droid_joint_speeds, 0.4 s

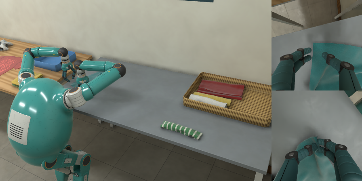R joints 121 54 -69 133 102 -91 -29, 337 -60 41, 0 0 -100, -72 70 0, 0, tips 0 -7 142, 12 8 145, -12 7 144. L joints 117 74 -67 125 -76 93 64, 420 161 63, 2 0 -100, 96 -27 2, 27, tips 0 23 145, 12 -22 146, -12 -22 147. Torso joints 331. Base. Camera -832 -1322 1153, 68 47 -56, 51 -85 -10

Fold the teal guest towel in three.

[0.00, 0.00, 0.00, 0.00, 0.00, 0.00, 0.00, 1.00, 0.000, 0.000, 0.000, 0.000, 0.000, 0.000, 0.000, 0.000, 0.000, 0.00, -0.01, -0.03, 0.01, 0.01, -0.02, 0.01, 0.78, 0.000, 0.000, 0.000, 0.000, 0.000, 0.000, 0.000, 0.000, 0.000, 0.000, 0.000, 0.000, 0.000]
